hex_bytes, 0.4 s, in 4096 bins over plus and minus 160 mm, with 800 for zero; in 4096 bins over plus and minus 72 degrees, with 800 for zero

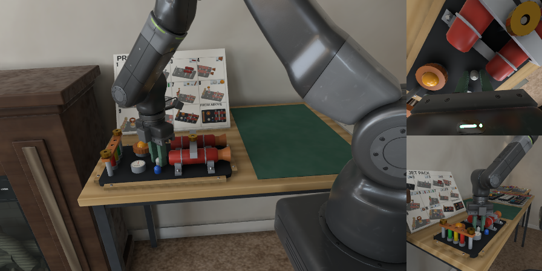R -146 403 650, 0 100 0, 74 0 -67, 26. Camera 1229, -2 45 89, 100 4 0

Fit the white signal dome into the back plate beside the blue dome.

80980A739800800800B4A
